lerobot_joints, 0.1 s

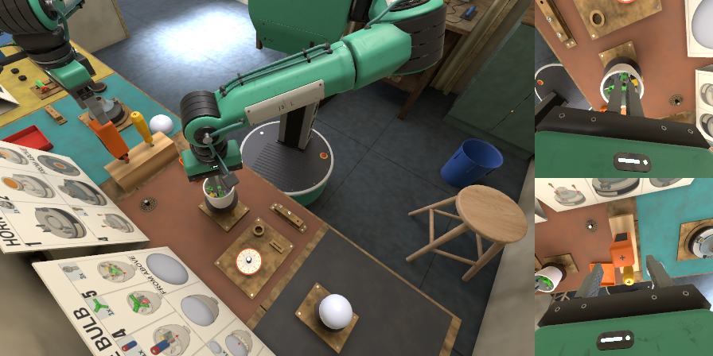R joints 99 34 -87 71 -85 99 -129, 717 -256 257, 0 1 -100, -25 -97 -1, 70. L joints 105 12 -116 67 113 -76 93, 712 55 151, 0 0 -100, 70 -71 0, 8. Torso joints 595. Base. Camera 958 278 657, -52 -21 -83, -43 90 3
{"right_j1.pos": 98.8, "right_j2.pos": 34.4, "right_j3.pos": -87.4, "right_j4.pos": 70.6, "right_j5.pos": -85.4, "right_j6.pos": 99.3, "right_j7.pos": -128.9, "right_grip.pos": 64, "left_j1.pos": 104.9, "left_j2.pos": 11.9, "left_j3.pos": -115.8, "left_j4.pos": 67.0, "left_j5.pos": 112.6, "left_j6.pos": -75.5, "left_j7.pos": 93.5, "left_grip.pos": 7, "t1.pos": 594.5, "forward.pos": 0.0, "left.pos": 0.0, "turn_left.pos": 0.0}

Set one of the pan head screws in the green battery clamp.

{"right_j1.pos": 98.8, "right_j2.pos": 34.4, "right_j3.pos": -87.4, "right_j4.pos": 70.7, "right_j5.pos": -85.4, "right_j6.pos": 99.3, "right_j7.pos": -128.9, "right_grip.pos": 64, "left_j1.pos": 104.1, "left_j2.pos": 12.1, "left_j3.pos": -115.9, "left_j4.pos": 66.7, "left_j5.pos": 112.0, "left_j6.pos": -75.0, "left_j7.pos": 93.1, "left_grip.pos": 0, "t1.pos": 594.5, "forward.pos": 0.0, "left.pos": -0.1, "turn_left.pos": 0.0}
